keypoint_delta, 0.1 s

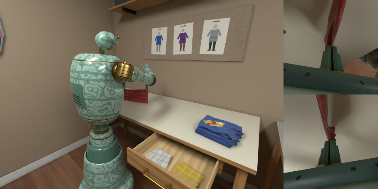R 49 356 1371, 0 100 -1, 3 1 100, 2. L -186 355 1380, 1 100 -1, -3 -1 -100, 2. Base. Camera 1320, 0 29 96, 100 1 0

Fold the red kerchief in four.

R505503511503500507499499498 L506502489502500496497500505 B500500500
